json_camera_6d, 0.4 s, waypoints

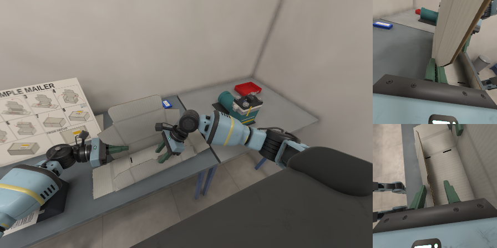R -112 135 554, -60 70 38, -39 -67 63, 44. L -266 101 567, 88 -9 46, 40 66 -64, 3. Base. Camera 1333, 0 -69 -73
{"right": {"position": [-0.112, 0.135, 0.554], "rotation": [-0.699, -0.225, -0.679, -0.392, -0.674, 0.626], "gripper": 0.044}, "left": {"position": [-0.266, 0.101, 0.567], "rotation": [0.251, -0.746, -0.617, 0.398, 0.660, -0.637], "gripper": 0.003}, "base": [0.000, 0.000, 0.000]}

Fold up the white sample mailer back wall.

{"right": {"position": [-0.050, 0.088, 0.543], "rotation": [-0.704, -0.221, -0.675, -0.385, -0.680, 0.624], "gripper": 0.043}, "left": {"position": [-0.265, 0.102, 0.566], "rotation": [0.239, -0.749, -0.618, 0.390, 0.657, -0.645], "gripper": 0.000}, "base": [0.000, 0.000, 0.000]}
